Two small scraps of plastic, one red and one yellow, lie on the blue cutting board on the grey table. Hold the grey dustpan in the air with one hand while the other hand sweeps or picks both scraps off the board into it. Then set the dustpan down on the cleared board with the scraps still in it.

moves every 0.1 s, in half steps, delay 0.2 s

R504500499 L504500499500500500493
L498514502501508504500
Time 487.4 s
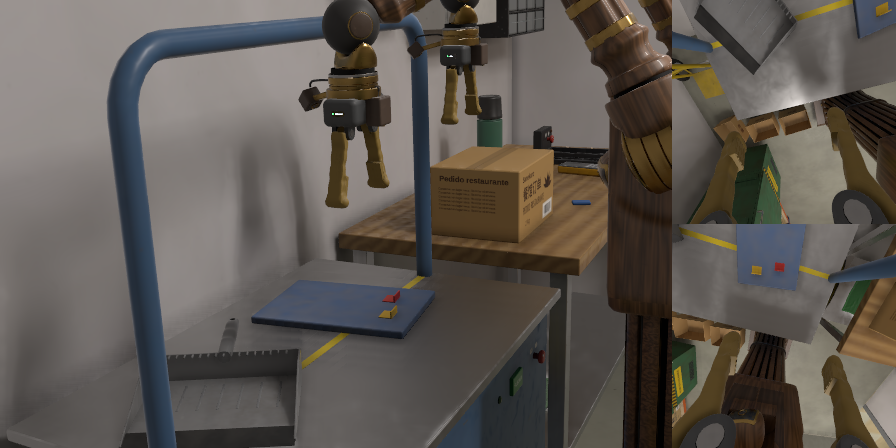C515 R552554620500600500550500587100e630479619 L503562513500600500549500587100e574480532

L487540509504518509483
R504498497 L476570515507530517500
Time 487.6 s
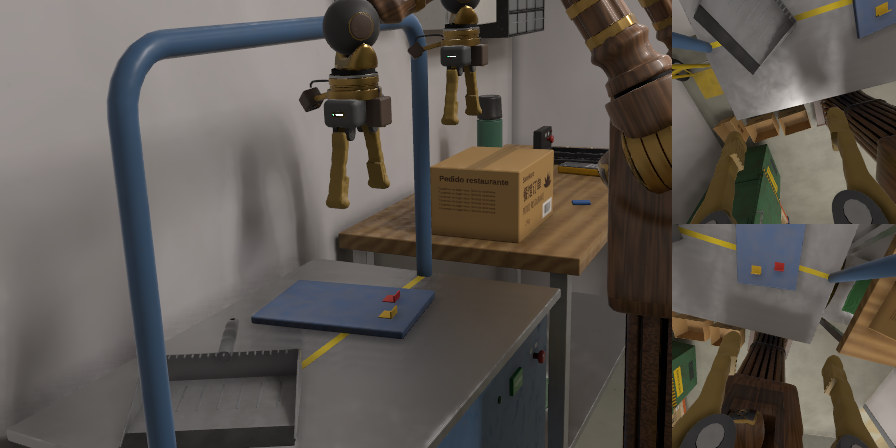C515 R552554620500600500550500587100e630479619 L503562513500600500550500587096e574480532

L467594519510542522489
L464606523511548526500
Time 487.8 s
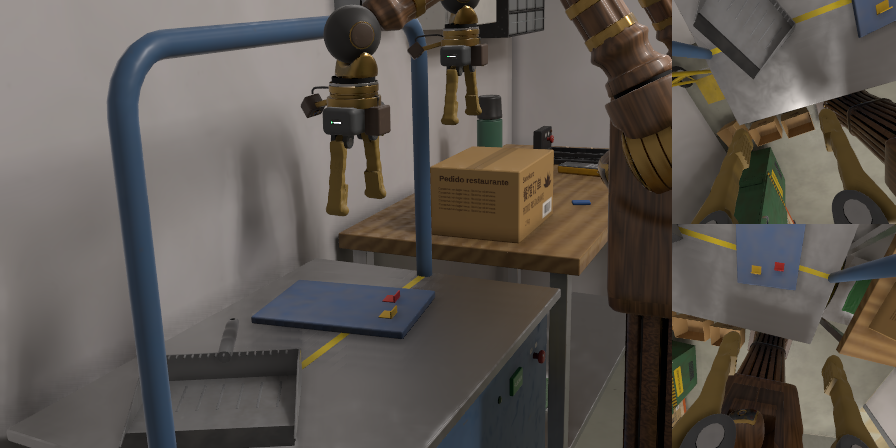C515 R552554620500600500550500587100e630479619 L501568515496600502557500582083e573480530

L462612526512552528489
L460614526512552528500
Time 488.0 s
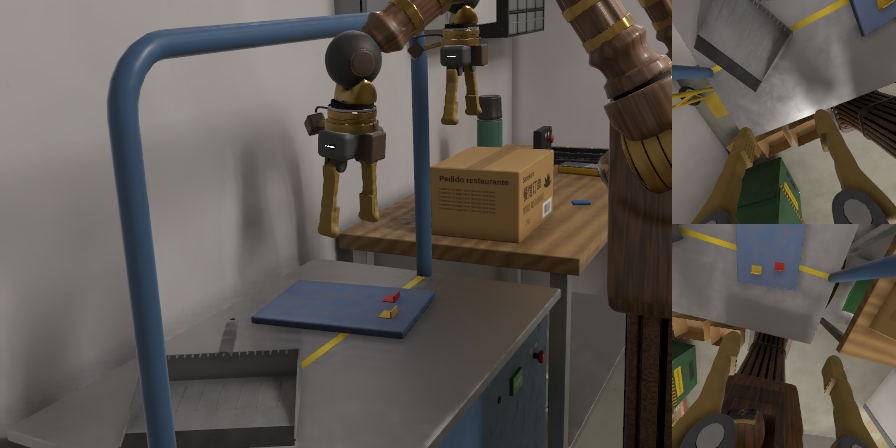C515 R552554620500600500550500587100e630479619 L497577517490599507568502573072e569481524

L460616526512552528489
L460616526512552528500
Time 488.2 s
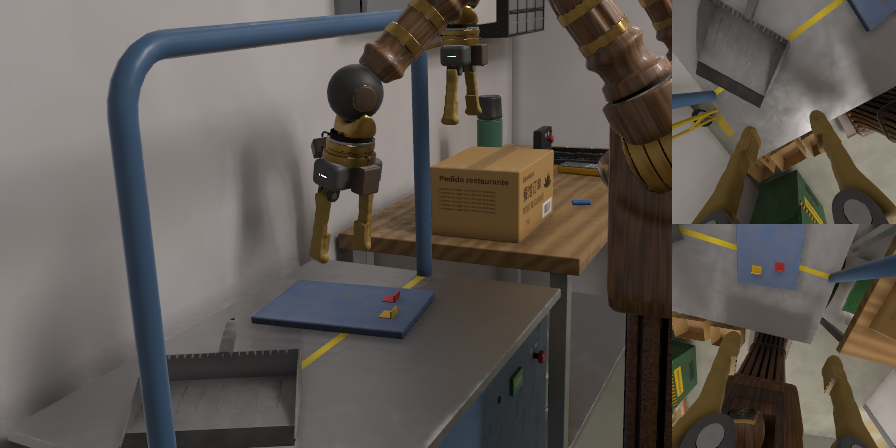C515 R552554620500600500550500587100e630479619 L495584518485598511576505565062e567482521

L460614526512552530489
L460614526514552530500
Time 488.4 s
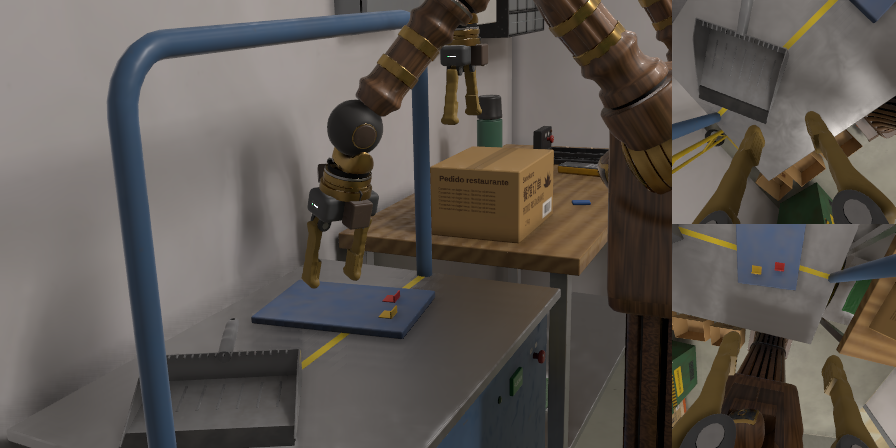C515 R552554620500600500550500587100e630479619 L491595521479596517585509553052e561485513

L460614526514552530494
L465602521511546526500
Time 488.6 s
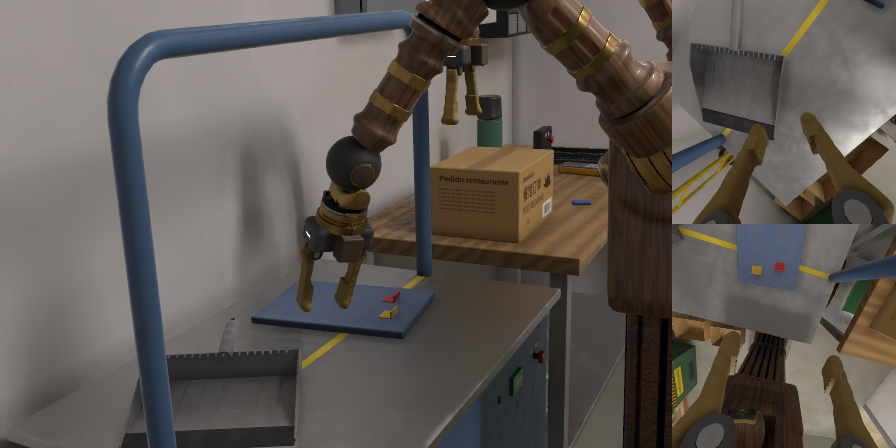C515 R552554620500600500550500587100e630479619 L487605524475594524591514539042e554492504

L472582514508538523500
L481552508507524515500
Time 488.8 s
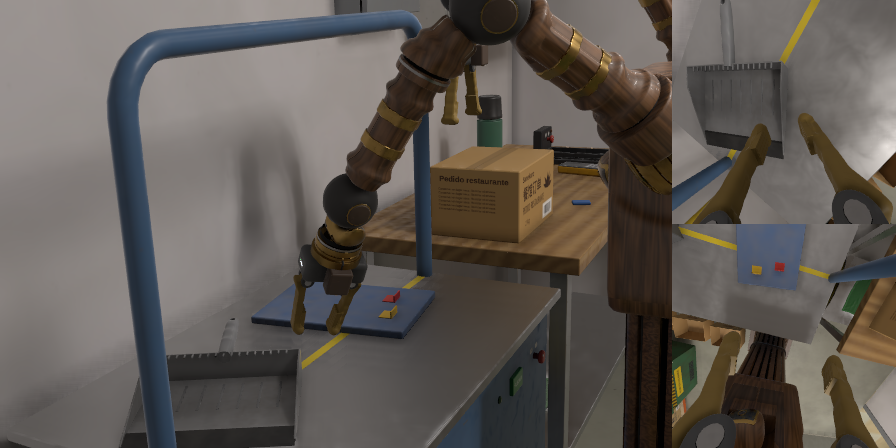C515 R552554619500600500550500587100e630479619 L484615526472591532595520525036e548501494

L492526502504512509500
hold
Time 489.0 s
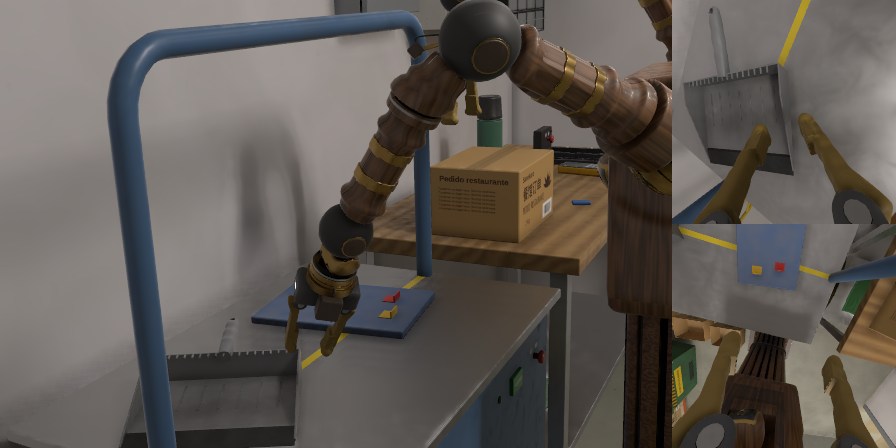C515 R552554619500600500549500587100e630479619 L481622528470588537595526515036e544511487

L502500498500502502500
L504498497
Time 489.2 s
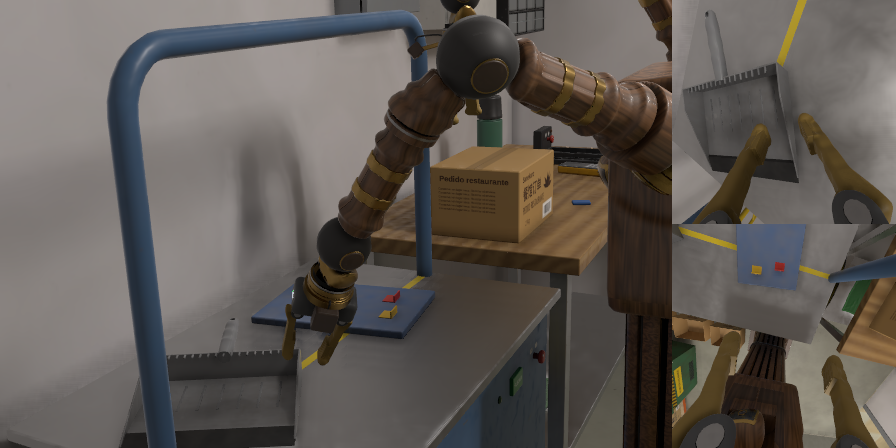C515 R552554619500600500550500587100e630479619 L480624528470587539595528513036e542516484

hold
L504500497
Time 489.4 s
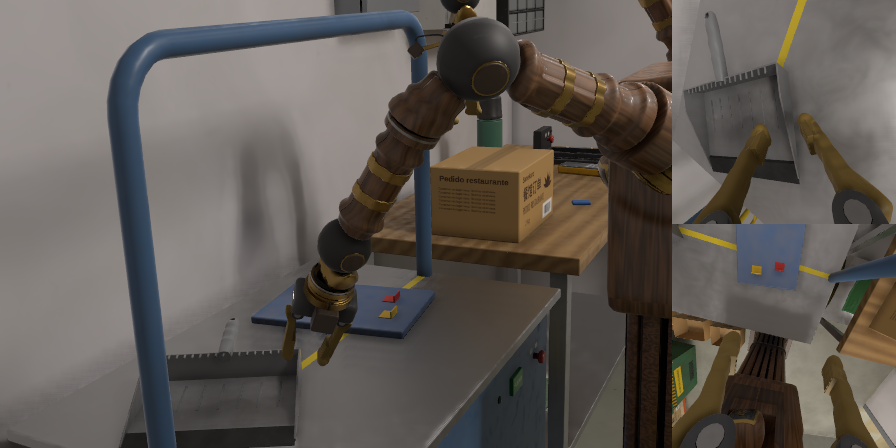C515 R552554620500600500550500587100e630479619 L480624528469587539595528512036e542516483

L499512504
L496528513
L492544520
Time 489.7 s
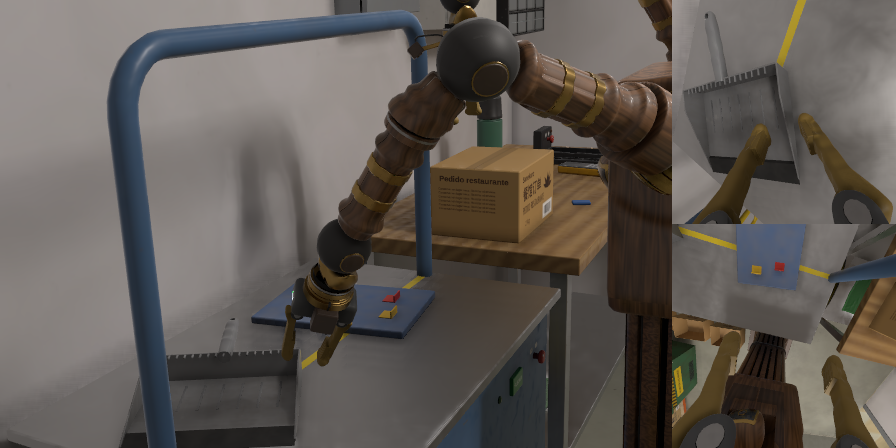C515 R552554620500600500550500587100e630479619 L480625528470587539595528512036e542517483

L490552522
L490554520
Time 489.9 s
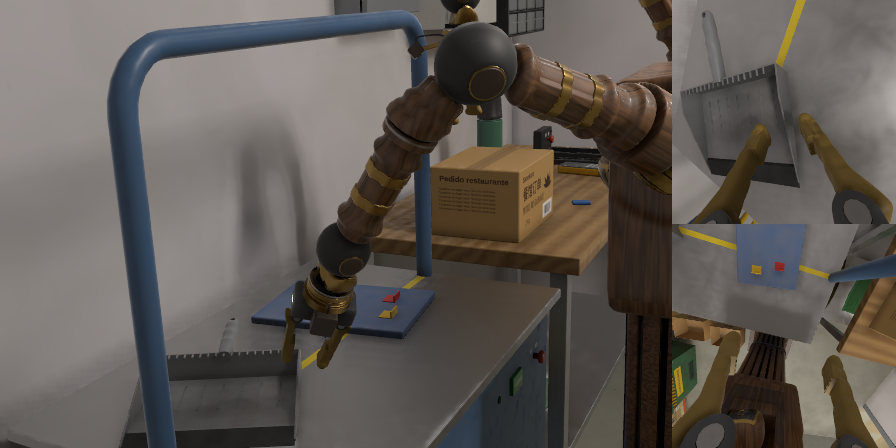C515 R552554620500600500550500587100e630479619 L480626529470587539595528512036e541518484

L491550516
L492540512
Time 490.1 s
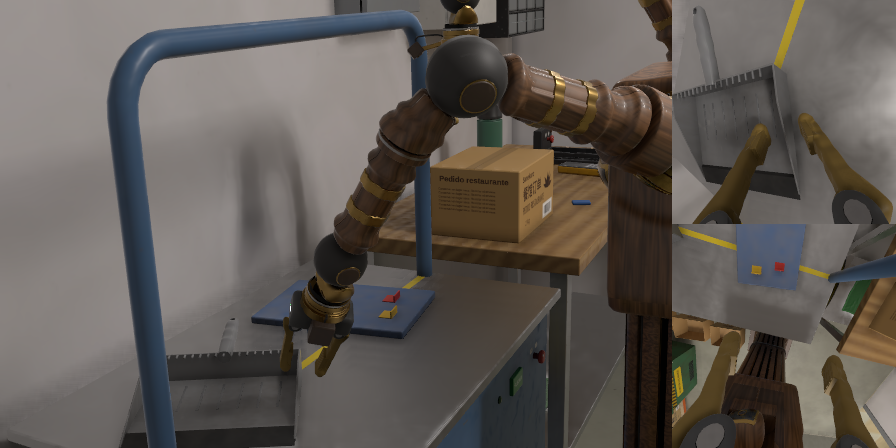C515 R552554620500600500550500587100e630479619 L479631532470587539595528512036e539522486

L495528507
L498514502
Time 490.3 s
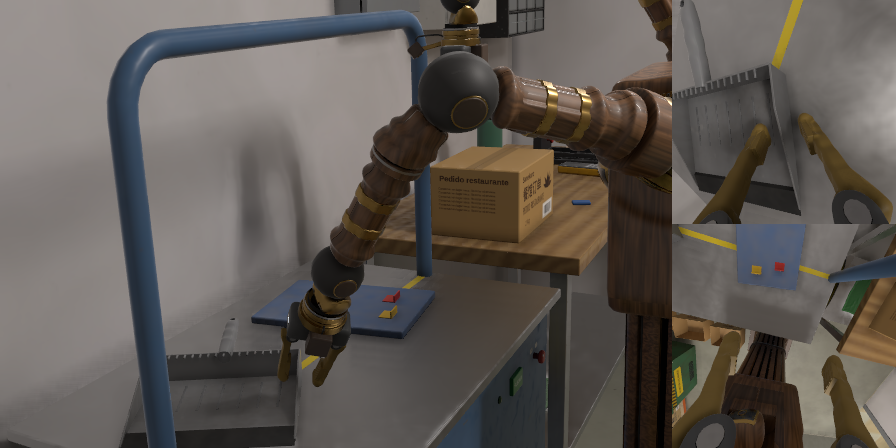C515 R552554620500600500550500587100e630479619 L477636534470587539595528512036e537526487

hold
hold
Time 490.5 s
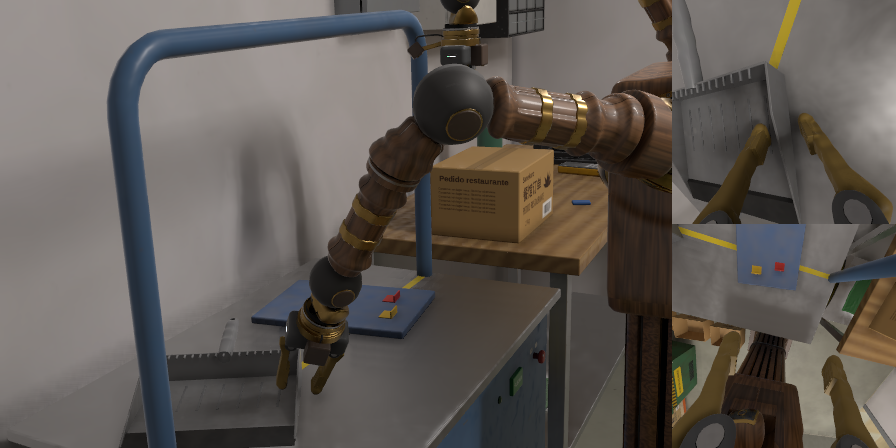C515 R552554620500600500550500587100e630479619 L477639535470587539595528512036e535529488

L504498497500500500464
hold
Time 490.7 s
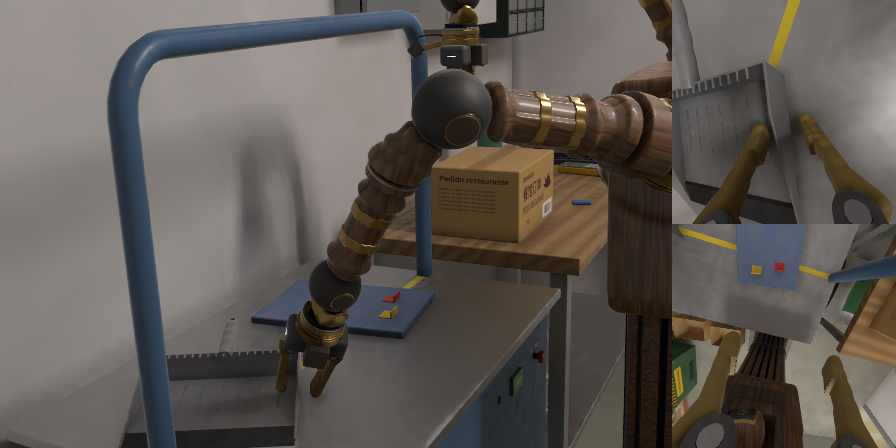C515 R552554620500600500550500587100e630479619 L476640535470587539595528512036e535530488

hold
hold
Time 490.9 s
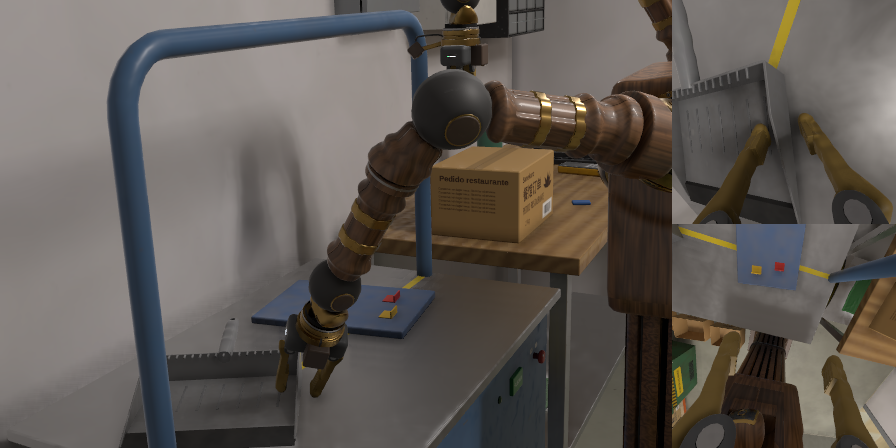C515 R552554620500600500550500587100e630479619 L476640535470587539595528512026e535531488

hold
hold
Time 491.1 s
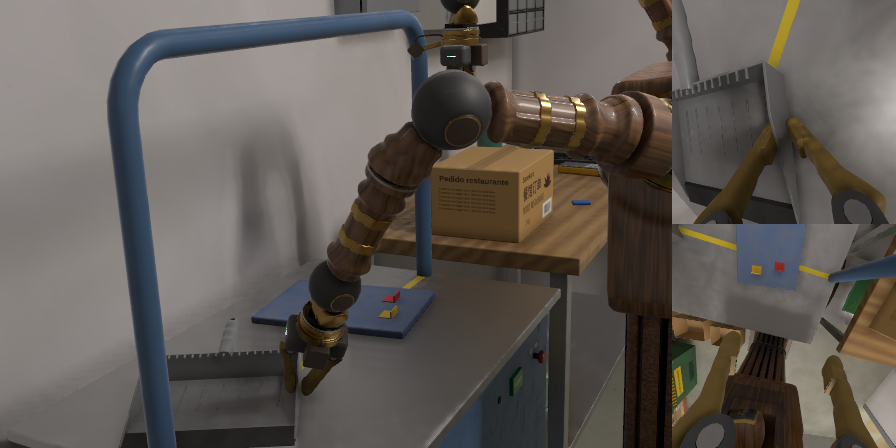C515 R552554620500600500550500587100e630479619 L476640535470587539595528512003e535531488

L503490495
L505466495
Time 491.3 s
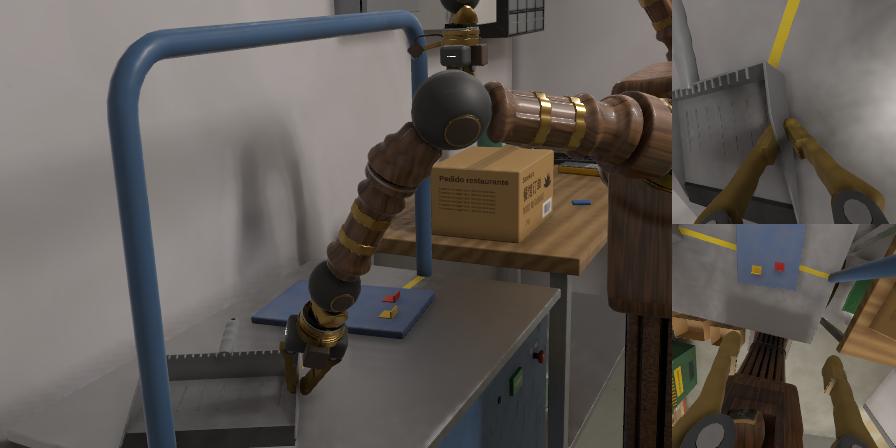C515 R552554620500600500550500587100e630479619 L476640535470587539595527512003e535531488

L509440496
L512422498e508446533
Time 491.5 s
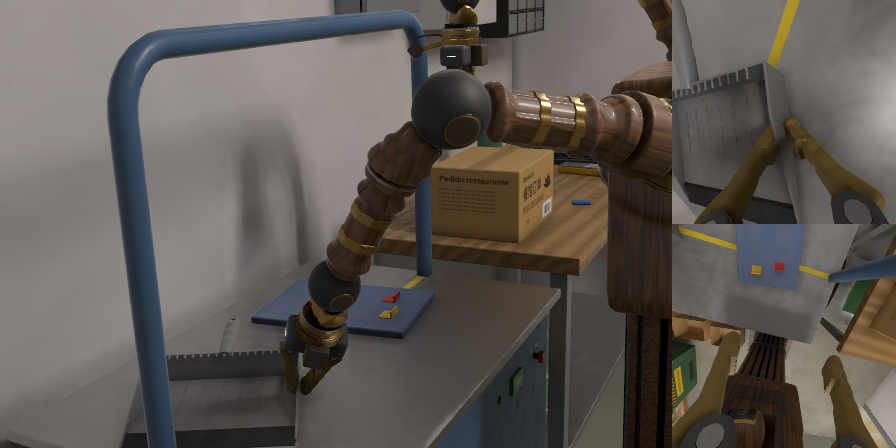C515 R552554620500600500550500587100e630479619 L477640535470587539596527512003e535530488

L514420497
L509444496
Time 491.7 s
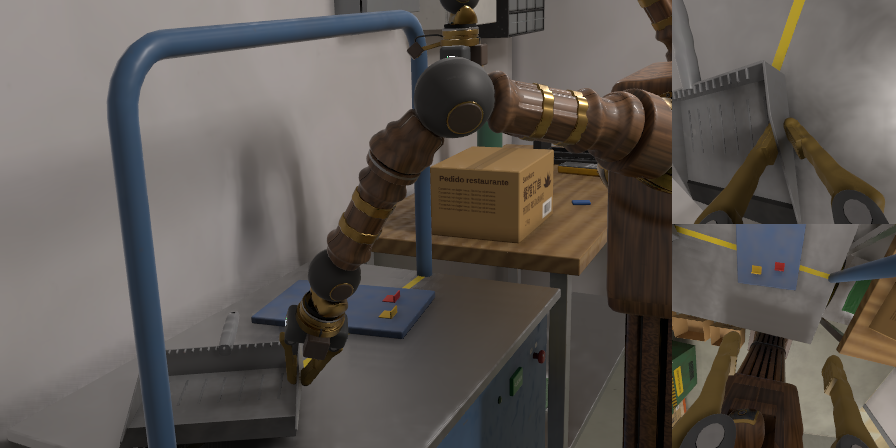C515 R552554619501600500549500587100e630479619 L477635535471587539596527512003e536527488

L505468495
hold
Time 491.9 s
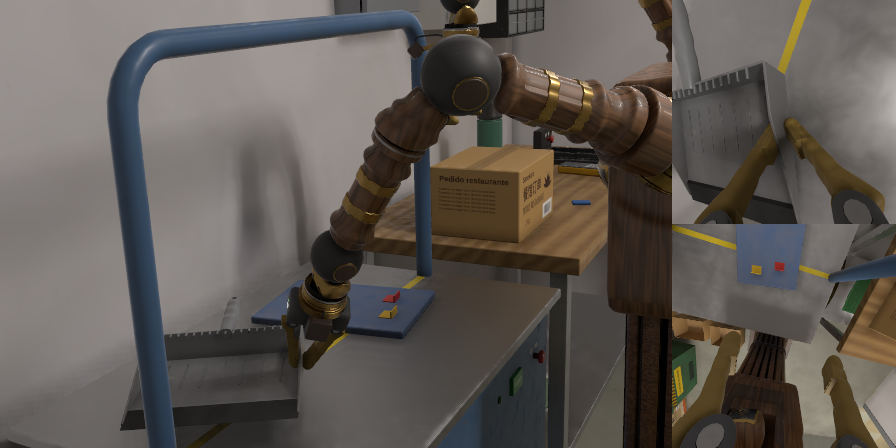C515 R552554620501600500550500587100e630479619 L478627535470587539595527512003e539519489

hold
L502496498499500504500
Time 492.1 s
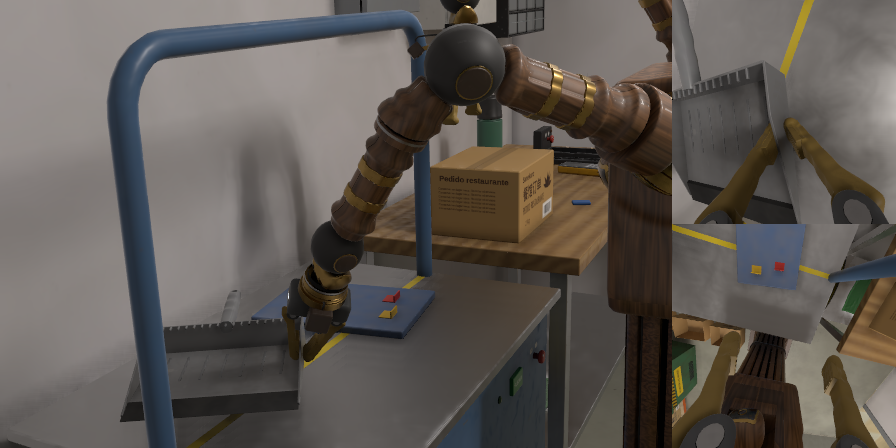C515 R552554620500600500550500587100e630479619 L478626534471587539596527512003e539518489

hold
hold
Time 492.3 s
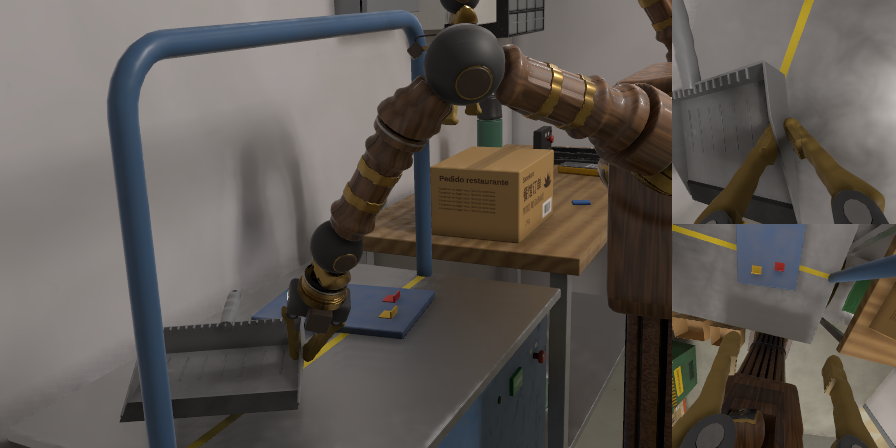C515 R552554620500600500550500587100e630479619 L478626534471587539596527512003e539518489

R502502500500502500493 L504496499
R494522501498514500500 L513494514501504504500
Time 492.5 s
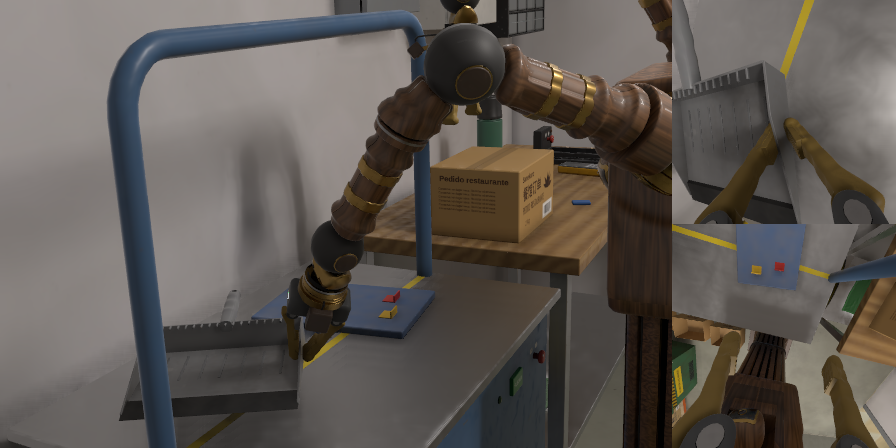C515 R552554620500600500550500587100e630479619 L478626535470587539595527512003e539518489

R483548505494530501483 L522492530501510504500
R471576508492546502500e422552529 L532492549501514504500
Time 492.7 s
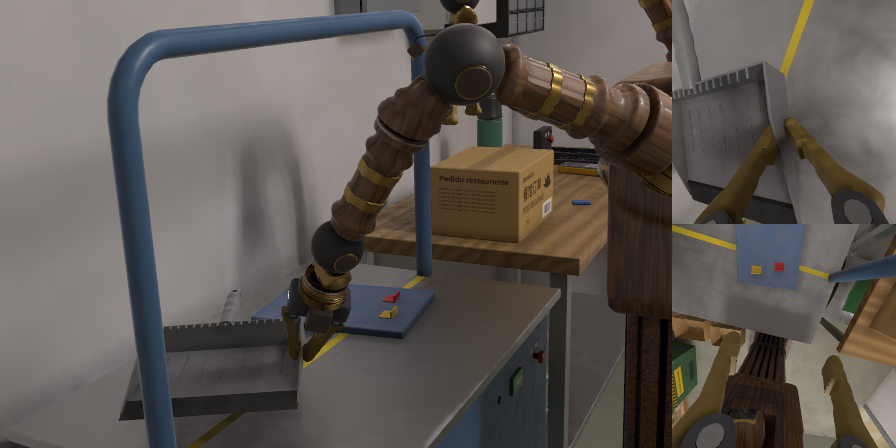C515 R552554620500600500550500586096e630479619 L478627535470587539595527512003e539518489

R461594511490558502489e412564539 L538492560500518502500
R456606513488564500500 L541494567500520502500
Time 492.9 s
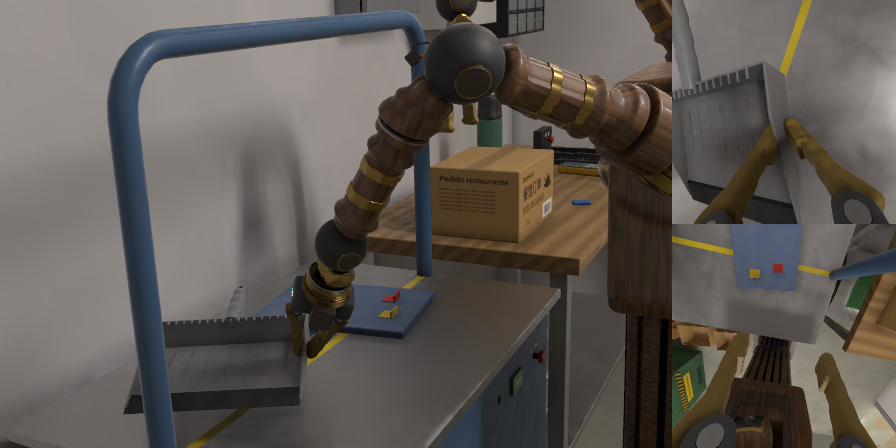C515 R550559620500600498558501581083e628481619 L480626538471587540596528509003e539517489

R456608513488566500489 L544494569500520502500
R455608511488566502500 L544494571500520502500
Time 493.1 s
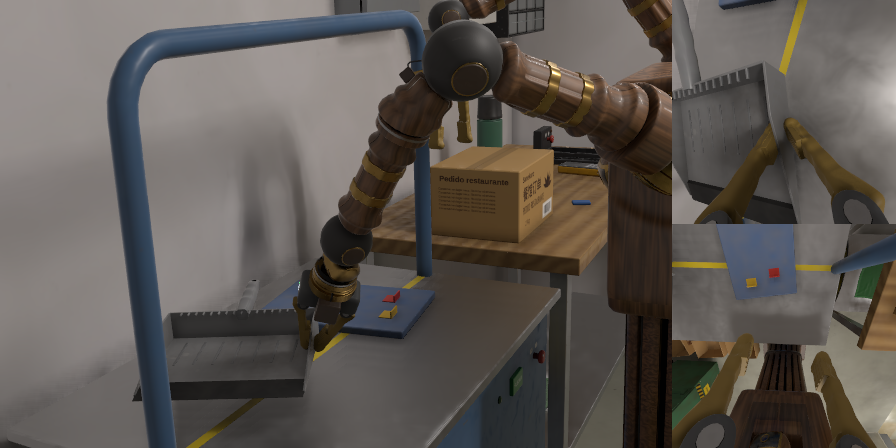C515 R546567621500600495572503569073e623484621 L483626543473587542596528504003e539517491

R455608511488566502489e416590539 L544492571500520502500
R455608511488566500500e417600543 L544492571500520502500
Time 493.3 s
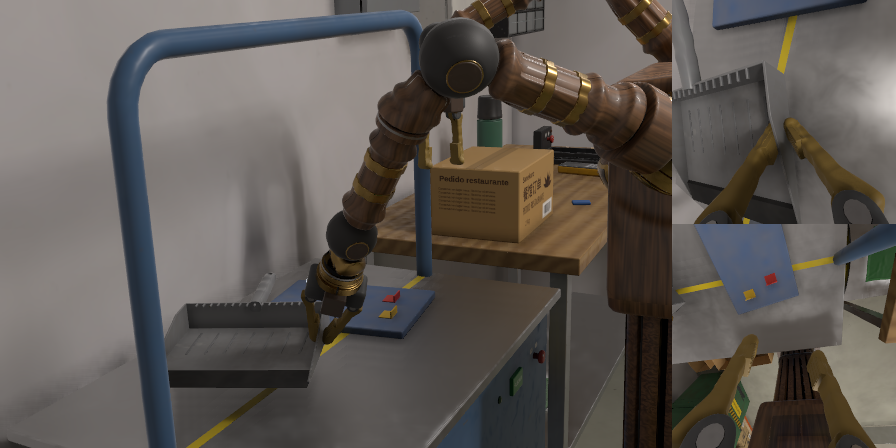C515 R542577622499600492584505554062e617488623 L487626550475587543596528498003e539516494

R454608513485566497489 L544492571500520502500
R456608513485566495500 L544494569500520502500
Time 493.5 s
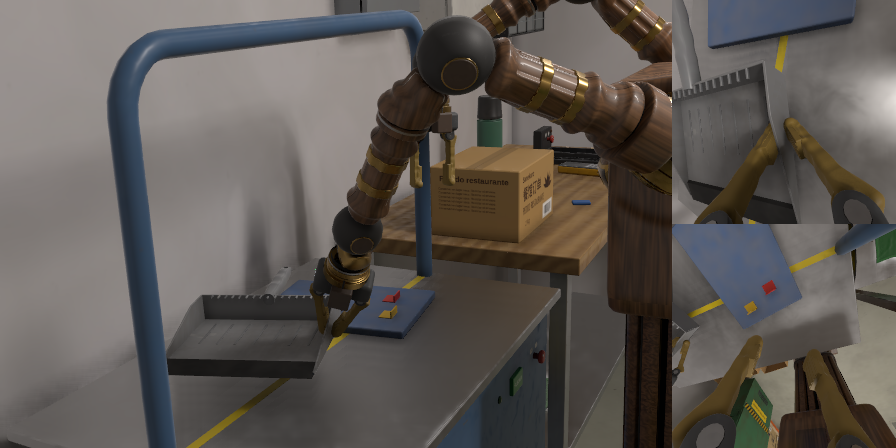C515 R538586623497599489593507536052e612493624 L490625556478587545596528492003e538515497

R456608513485566495489 L541492567500520502500
R457608510485566495500e435632541 L538494558500518502500
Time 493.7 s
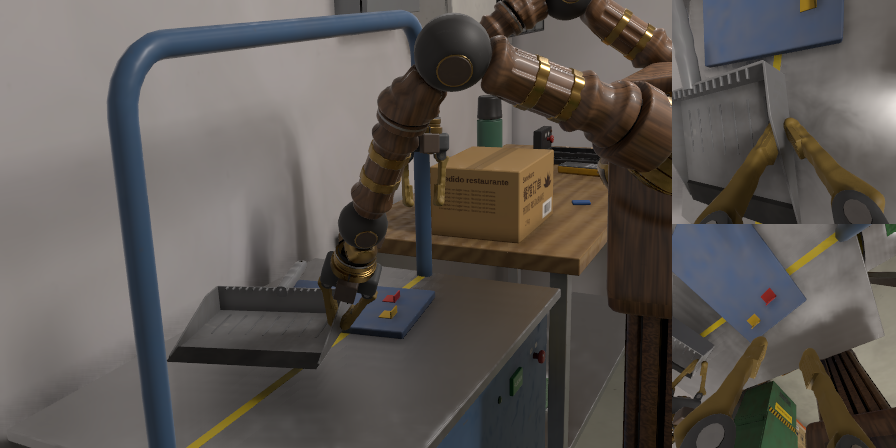C515 R533596625496599485598507517042e606500627 L494625562481587546595528486003e538515501

R457604510485564495494 L529494545500514502500
R465590511487554494500 L519494525
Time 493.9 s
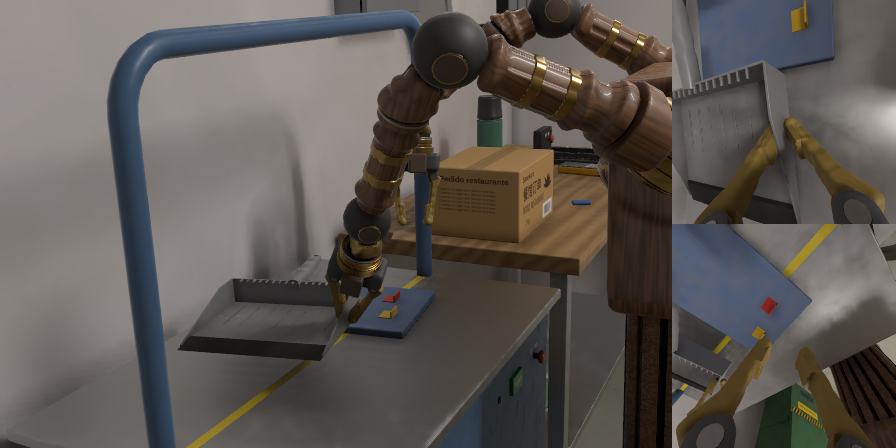C515 R529605626495598482600505497031e601508629 L497625568484587547594528481003e537514505

R475568507491542496500
R486538503494526499500 L504496499
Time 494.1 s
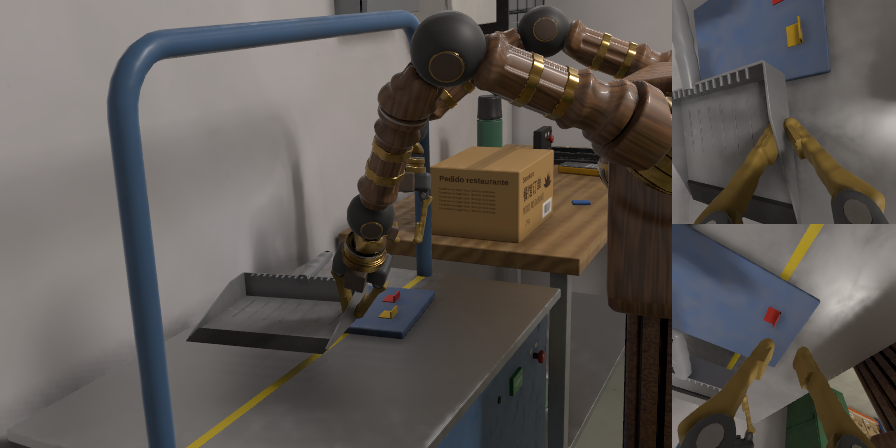C515 R525615627493597478598502478026e597516632 L499625572486587547593528477003e537514508

R496516501 L502496498
hold
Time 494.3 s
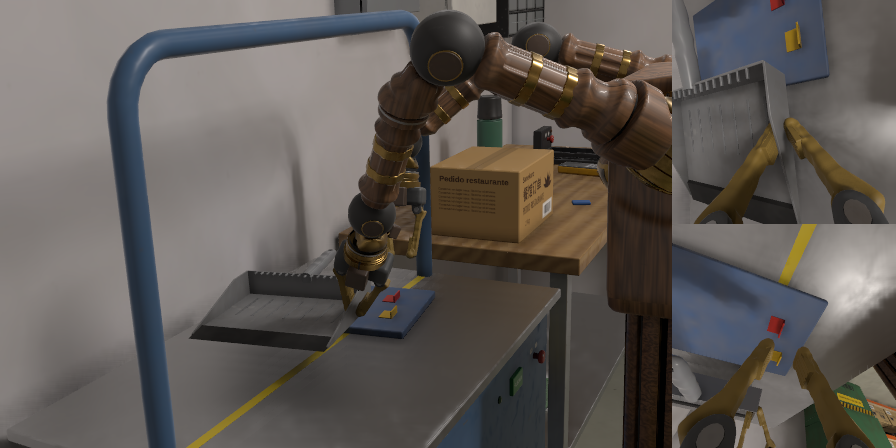C515 R522621628492597476594499465026e594525633 L500625573486587547593528476003e537514509

hold
hold
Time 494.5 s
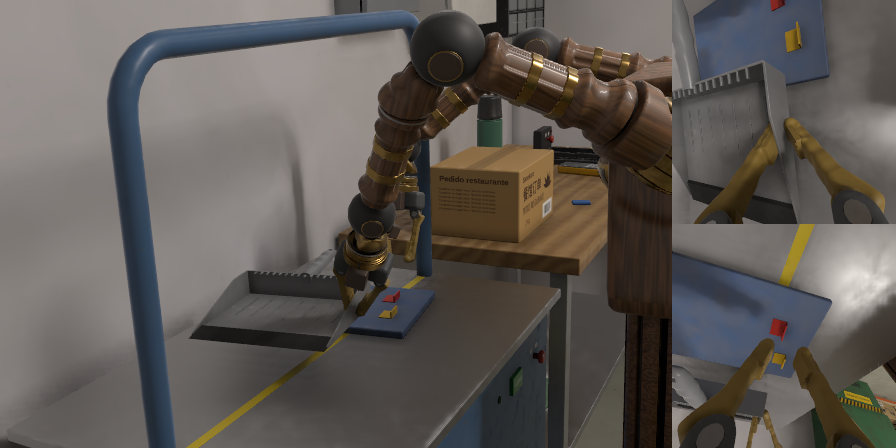C515 R522622628491597476593499463026e593525634 L500625573486587547593528476003e537514509

hold
hold
R507496497 L504496497
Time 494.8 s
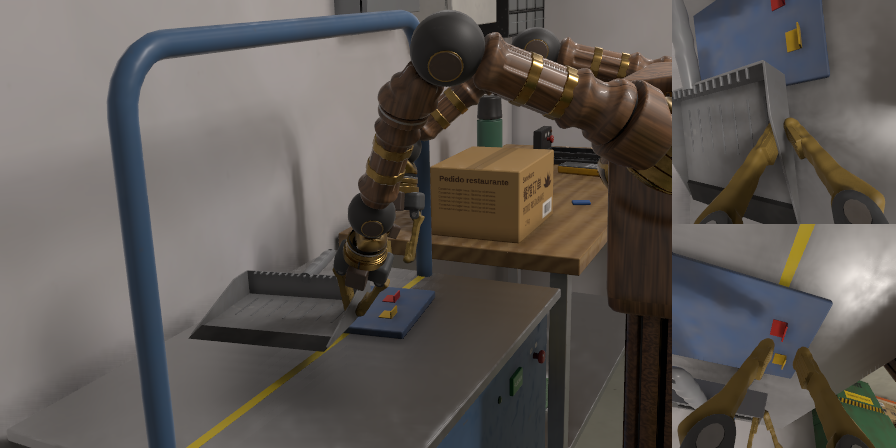C515 R522622628491597476593500463026e593526634 L500625573486587547593528476003e537514509

R507494497 L505494495
hold
hold
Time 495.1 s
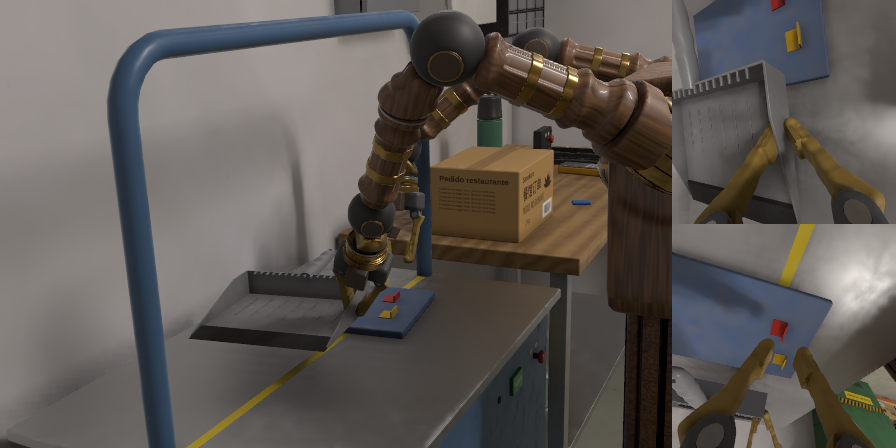C515 R522622628491597476593500464026e593525634 L500625573486587547593528476003e537514509

hold
hold
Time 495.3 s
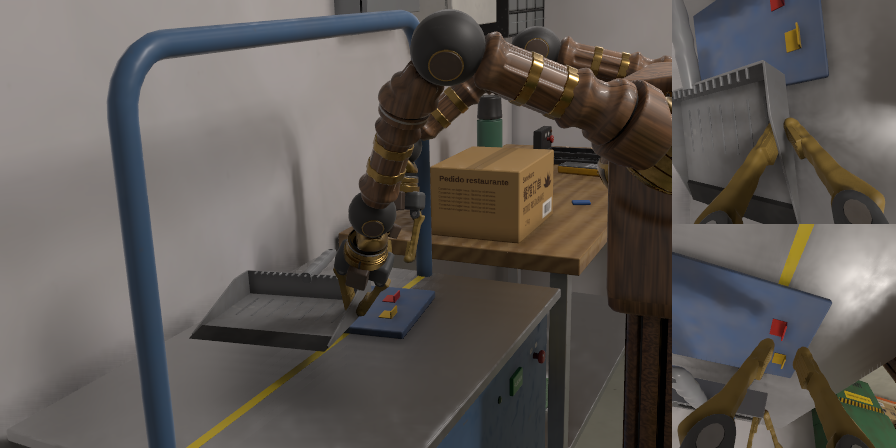C515 R522622628491597476593500464026e594525634 L500624573486587547593528476003e537514509

R505514493
R504532489
R503554483
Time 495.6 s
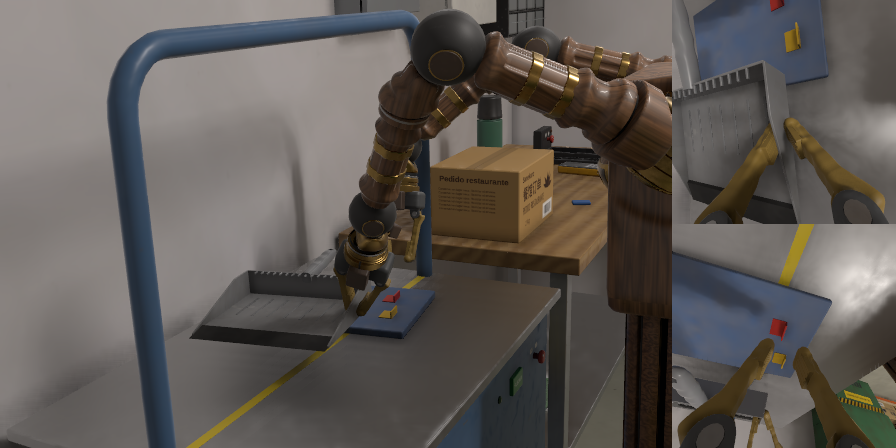C515 R522622628491597476593500464026e594525634 L500624573486587547593528476003e537514509

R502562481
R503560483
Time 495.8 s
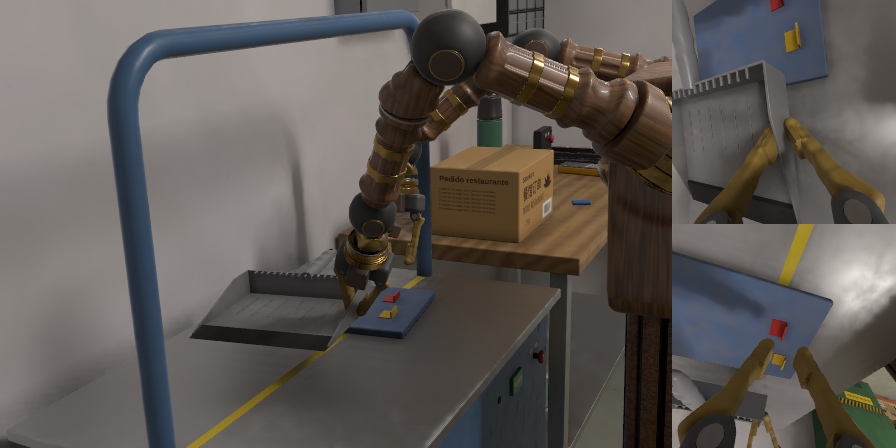C515 R522625627491597476593499464026e592529633 L500624573486587547593528476003e537514509

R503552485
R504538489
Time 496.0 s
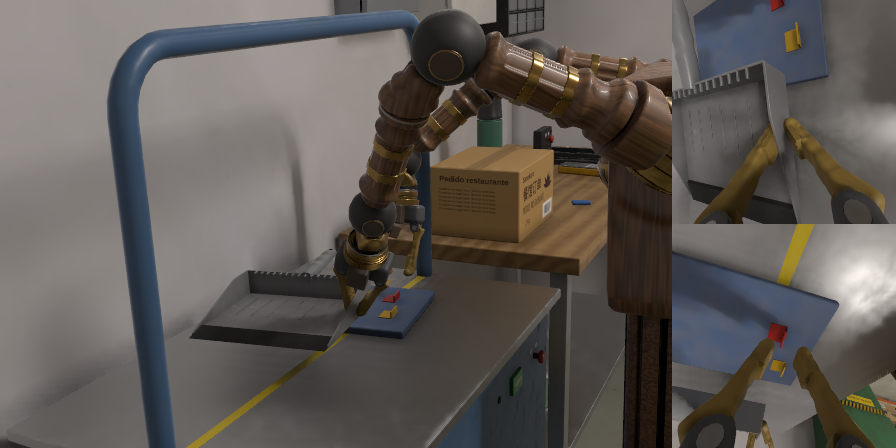C515 R521631625491597476593499464026e591533632 L500624573486587547593528476003e537514509

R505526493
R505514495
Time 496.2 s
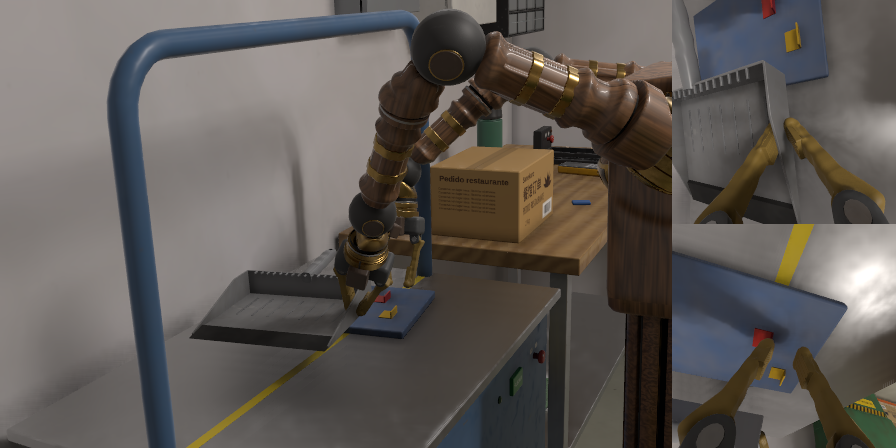C515 R521634625491597476593499464026e591535632 L500624573486587547593528476003e537514509

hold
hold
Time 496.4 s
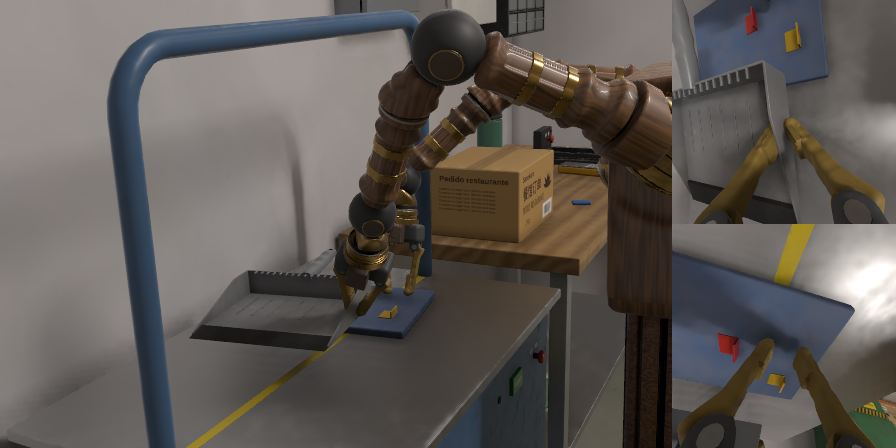C515 R521638624491597476593500464026e590538632 L500624573486587547593528476003e537514509

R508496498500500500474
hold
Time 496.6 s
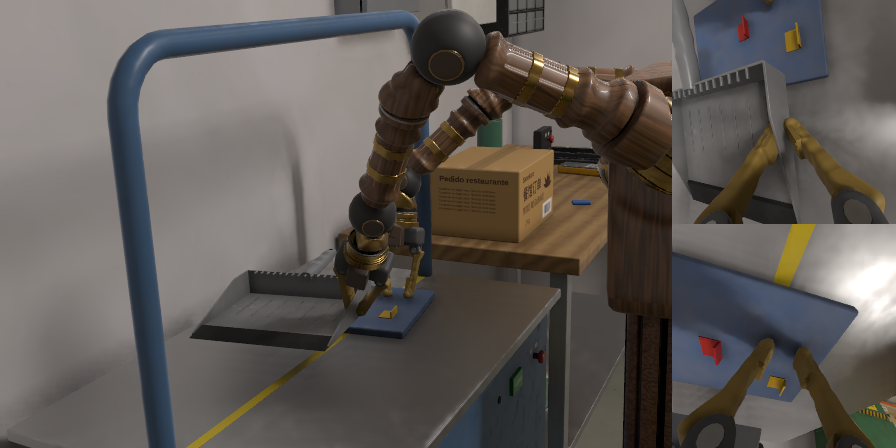C515 R521638624491597476593500464026e590539632 L500624573486587547593528476003e537514509

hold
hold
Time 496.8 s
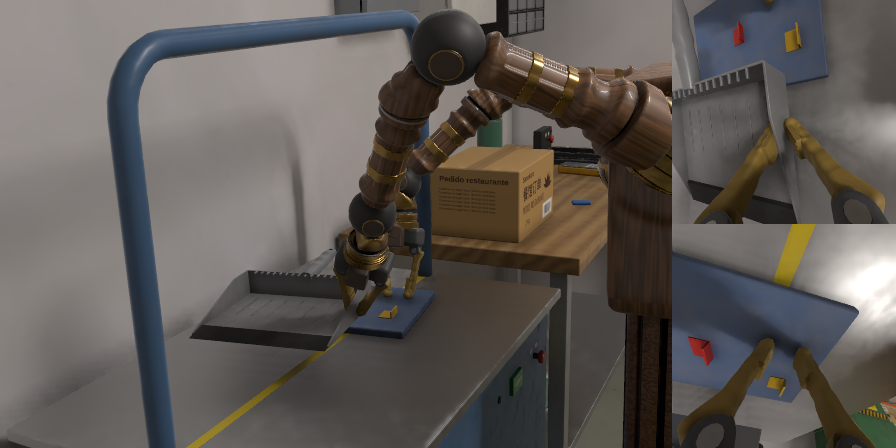C515 R521639624491597476593499464019e590539632 L500624573486587547593528476003e537514509

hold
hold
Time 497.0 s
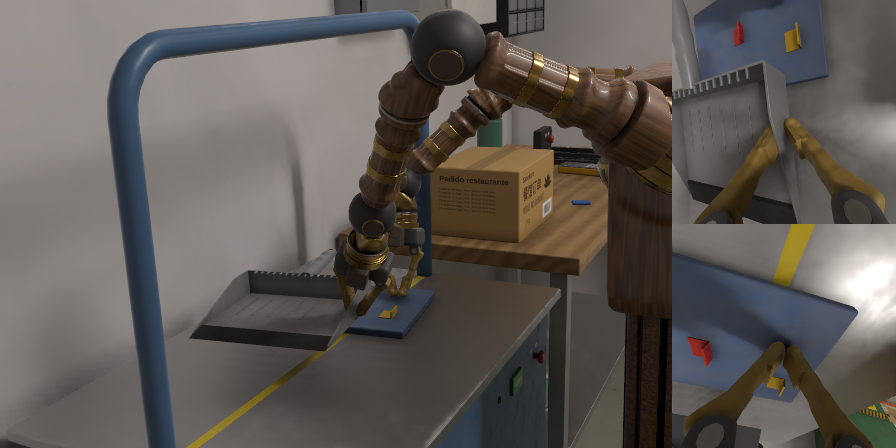C515 R521638624491597476593499464000e590539632 L500624573486587547593528476003e537514509

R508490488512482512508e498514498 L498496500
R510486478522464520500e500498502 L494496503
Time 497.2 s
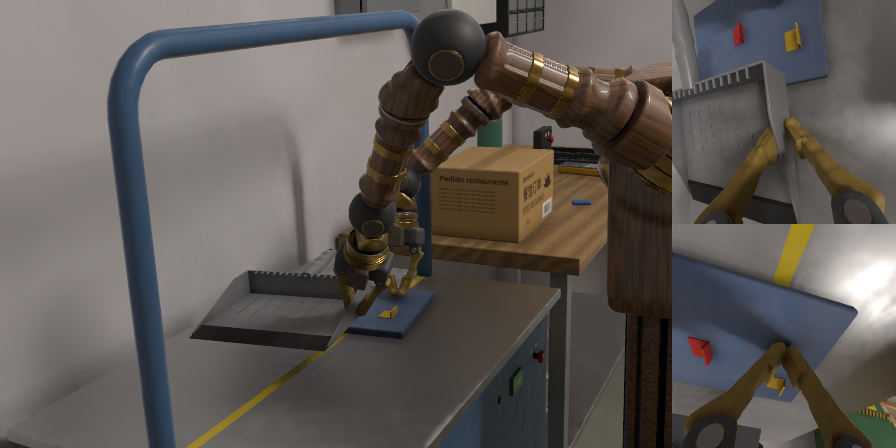C515 R521638624491597476593499464000e590539632 L500624573486587547593528476003e537514509

R510486476522466520500e503502514 L494494503
R507490484512480512500e501526528
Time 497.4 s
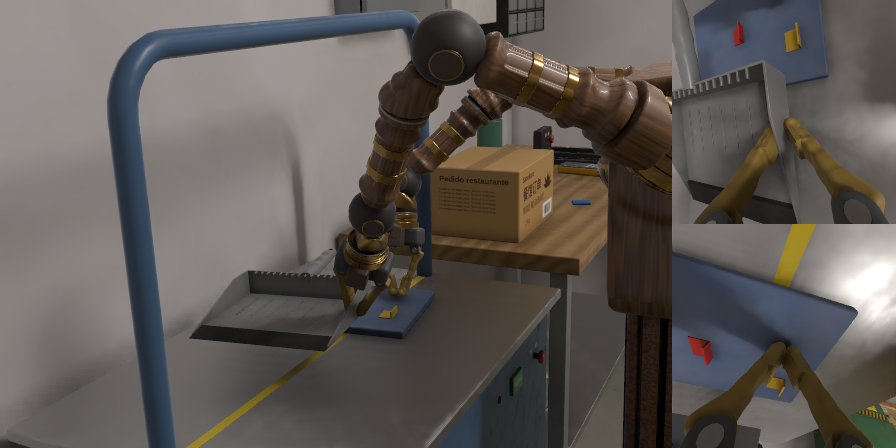C515 R521638624491597477594501466002e590538631 L500624573486587547593528476003e537514509

Re499544537
Re502552544
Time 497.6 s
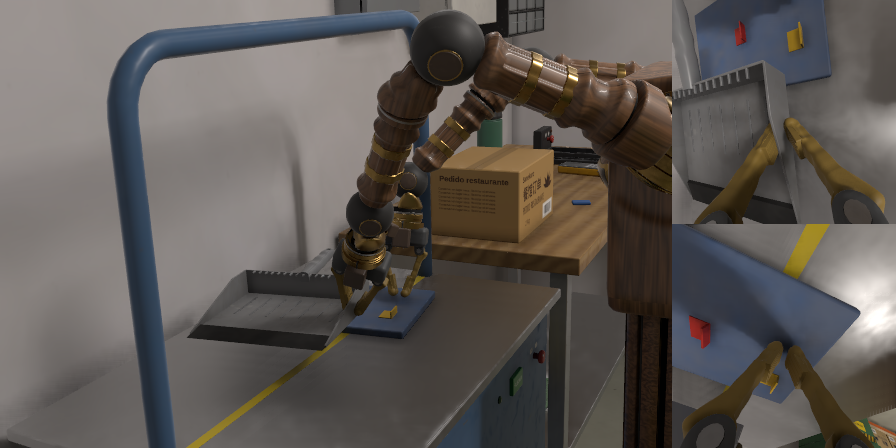C515 R522637621486598484597511479006e591533633 L499624573486587547593528476003e537514510

Re502556542
Re504560544
